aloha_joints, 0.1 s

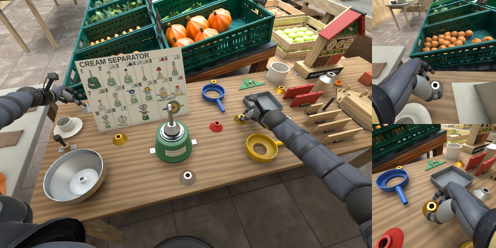R joints 50 24 -63 67 28 -39 86, 714 -101 809, 22 53 -82, 92 -39 0, 24, tips 16 19 124, 15 73 125, 6 44 74, -10 40 66, -22 39 59. L joints 46 69 -63 50 115 -23 16, 592 650 848, 42 -39 -82, -68 -73 1, 35, tips 15 -12 124, 15 -81 125, 6 -44 74, -10 -40 66, -22 -39 60. Torso joints 700. Base. Head 14 50. Camera 125 19 1406, 62 16 -77, 25 -97 0
[0.798, 1.206, -1.107, 0.865, 2.006, -0.399, 0.288, 0.37, 0.015, -0.012, 0.124, 0.015, -0.081, 0.125, 0.006, -0.044, 0.074, -0.010, -0.040, 0.066, -0.022, -0.039, 0.060, 0.878, 0.423, -1.104, 1.169, 0.481, -0.676, 1.494, 0.25, 0.016, 0.019, 0.124, 0.015, 0.073, 0.125, 0.006, 0.044, 0.074, -0.010, 0.040, 0.066, -0.022, 0.039, 0.059, 0.700, 0.000, 0.000, 0.000, 0.251, 0.881]

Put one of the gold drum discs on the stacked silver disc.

[0.798, 1.206, -1.107, 0.866, 2.005, -0.399, 0.289, 0.37, 0.015, -0.013, 0.124, 0.015, -0.081, 0.125, 0.007, -0.043, 0.074, -0.010, -0.040, 0.066, -0.021, -0.039, 0.060, 0.872, 0.421, -1.102, 1.164, 0.473, -0.670, 1.496, 0.20, 0.015, 0.023, 0.124, 0.015, 0.068, 0.125, 0.006, 0.044, 0.074, -0.010, 0.040, 0.066, -0.021, 0.039, 0.059, 0.700, 0.000, 0.000, 0.000, 0.250, 0.881]
